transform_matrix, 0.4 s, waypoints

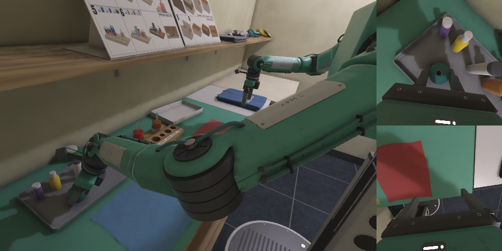R 446 -366 163, 0 0 -100, 0 -100 0, 110. L 724 496 20, 40 29 -87, 57 -82 -1, 47. Base. Camera 237 743 546, 39 -79 -48, -86 -49 10
right matrix: 1.000 0.000 -0.002 0.446 0.000 -1.000 0.001 -0.366 -0.002 -0.001 -1.000 0.163; gripper: 0.110
left matrix: 0.713 0.573 0.405 0.724 0.495 -0.820 0.289 0.496 0.497 -0.006 -0.868 0.020; gripper: 0.047
base: 0.000 0.000 0.000

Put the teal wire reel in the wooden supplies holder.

left matrix: 0.713 0.573 0.404 0.724 0.495 -0.819 0.289 0.497 0.497 -0.006 -0.868 0.025; gripper: 0.037
